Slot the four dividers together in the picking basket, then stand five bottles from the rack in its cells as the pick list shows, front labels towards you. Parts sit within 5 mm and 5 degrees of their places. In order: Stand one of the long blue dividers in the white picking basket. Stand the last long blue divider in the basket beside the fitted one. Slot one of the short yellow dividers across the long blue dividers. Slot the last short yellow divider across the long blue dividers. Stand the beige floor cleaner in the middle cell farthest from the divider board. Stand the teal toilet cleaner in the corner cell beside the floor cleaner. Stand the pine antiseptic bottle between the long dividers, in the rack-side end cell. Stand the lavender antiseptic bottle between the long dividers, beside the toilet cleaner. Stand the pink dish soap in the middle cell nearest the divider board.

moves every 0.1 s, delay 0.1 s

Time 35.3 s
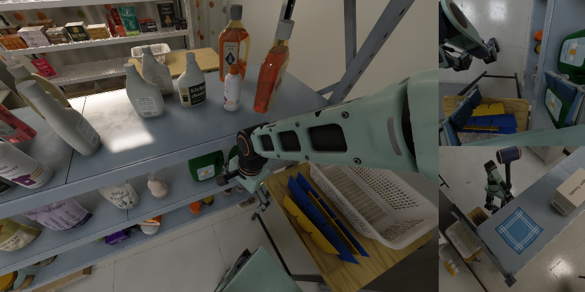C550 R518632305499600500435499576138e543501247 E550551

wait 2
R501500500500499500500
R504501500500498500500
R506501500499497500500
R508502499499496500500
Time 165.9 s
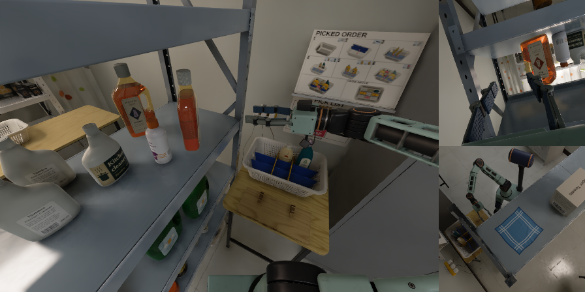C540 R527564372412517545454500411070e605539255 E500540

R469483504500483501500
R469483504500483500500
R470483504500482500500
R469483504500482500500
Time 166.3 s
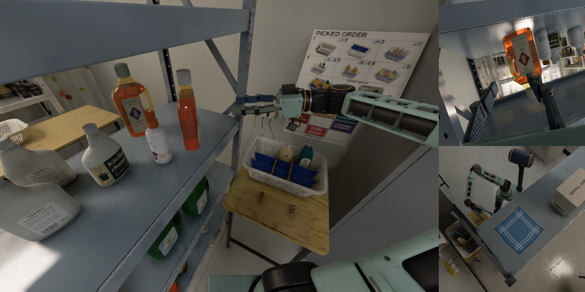C540 R513557374403517520480500402070e603538275 E500540

R470484504500483501500
R469483504500483501500
R469483504500483500500
R468483504500483500500
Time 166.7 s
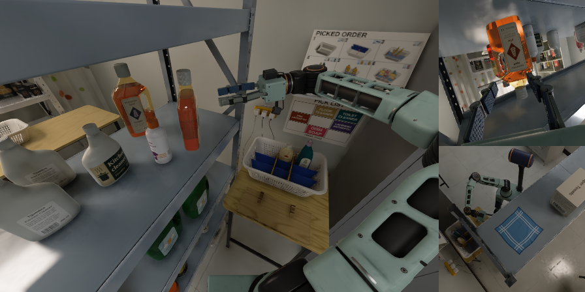C540 R498548376402517489511500401070e592541302 E500540

R470484504500484501500
R472484504500484501500
R479489503500488500500
R486493501500493500500
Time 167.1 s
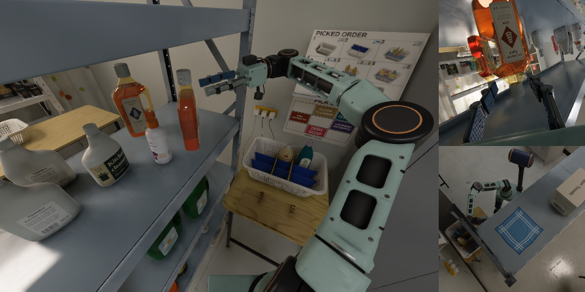C540 R487541377407517467533500406070e580545317 E500540

R494497500
hold
R500500501500500501500
hold
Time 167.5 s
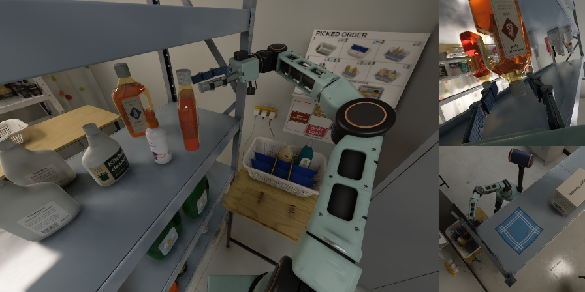C540 R483540377409517462539500408070e574546322 E500540

hold
R498499498
R494498496
R488496493
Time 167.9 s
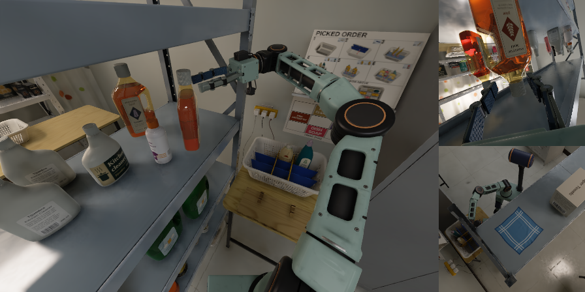C540 R483539377409516461539500408070e574546322 E500540

R484495491
R481495489
R481496489
R486499492500500499500
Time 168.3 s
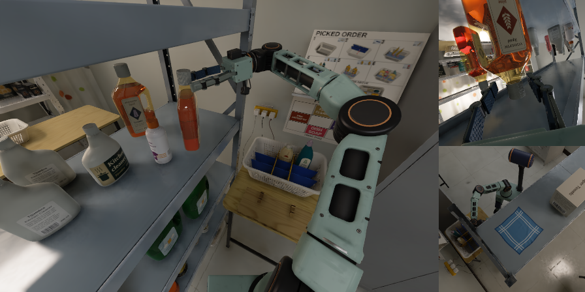C540 R477538373409516461539500408070e574543321 E500540

R492503496
R497503499
hold
hold
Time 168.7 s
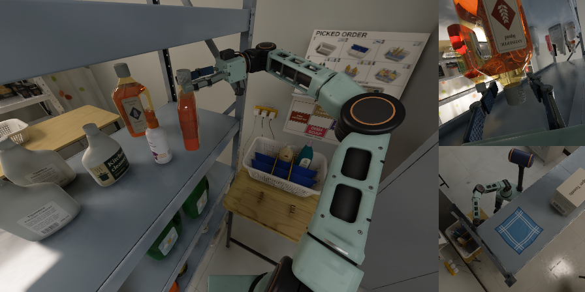C540 R472538371409517461539500408070e574542320 E500540

R500500500500500500460
R500500500500500500460
R500500500500500500460
R500500500500500500460
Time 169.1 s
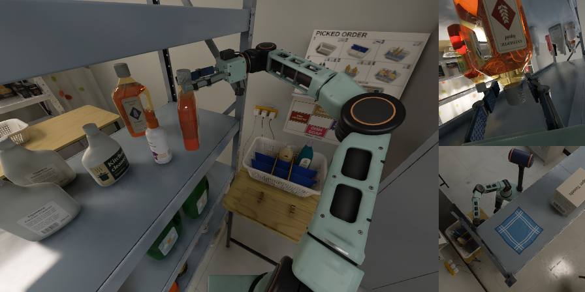C540 R472538371409517461539500408057e574542320 E500540

R500500500500500500460
R499501500500500500490
R500503500500500500490
R500503500500500499490
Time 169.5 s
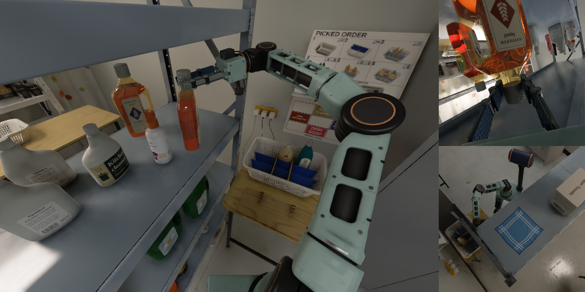C540 R472537371409516461539500408042e573542320 E500540

R500503501500500499490
hold
R500505501500501499490
R500505501500501499490
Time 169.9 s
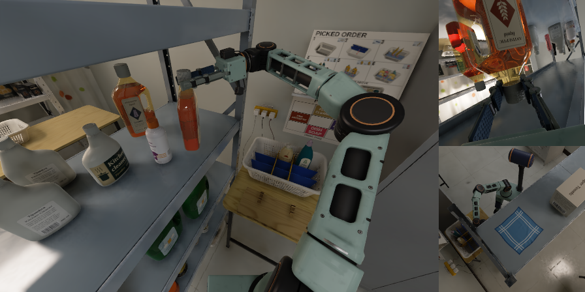C540 R472537371409516461540500408040e573542320 E500540

R500505501500500499490
hold
hold
R500502501
